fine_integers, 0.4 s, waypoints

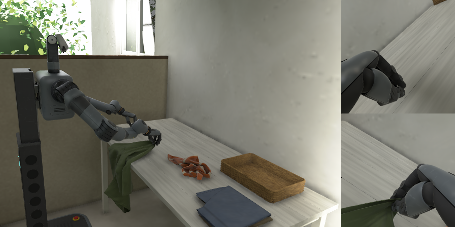R 629 -151 865, 23 23 -95, 96 9 26, 0, tips 15 38 124, 24 51 125, 6 53 125, -13 47 121. L 629 209 866, 20 -19 -96, -88 40 -26, 0, tips 16 -41 123, 24 -51 125, 6 -51 125, -13 -52 121. Base. Camera -187 -1690 1548, 50 82 -27, 86 -51 4
62886,-15116,86480,20360,23059,5123,0,1473,3846,12394,2378,5068,12501,560,5257,12526,-1256,4713,12130,62906,20882,86641,-16286,25777,-4154,0,1562,-4070,12286,2386,-5139,12469,560,-5106,12455,-1296,-5151,12136,0,0,0

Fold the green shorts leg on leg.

62968,-15131,86450,20373,23007,5073,30,2292,7787,10268,2183,2528,11219,560,3969,11825,-1211,4711,12130,62944,20828,86675,-16281,25805,-4193,0,1582,-4147,12170,2384,-4925,12365,560,-5042,12485,-1261,-5163,12135,106,0,1
